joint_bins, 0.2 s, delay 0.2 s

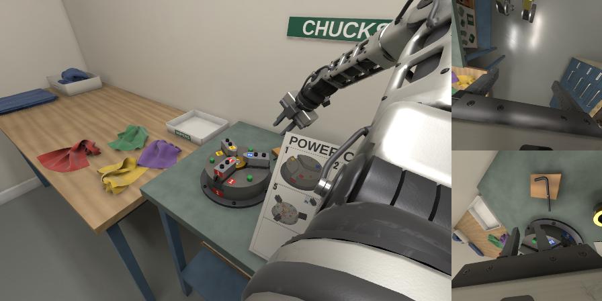R joints 7 118 -58 81 -12 32 39, 318 -677 1011, 51 -6 -86, -82 25 -51, 31. L joints 154 38 -118 95 138 -103 50, 353 188 1309, 0 0 -100, 0 100 0, 110. Torso joints 468. Base. Head -53 36. Camera 89 -70 1358, 50 -65 -58, -80 -61 0

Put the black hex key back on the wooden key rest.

126 127 131 127 127 128 129 71 126 127 128 126 127 128 127 255 128 130 128 128 128 128
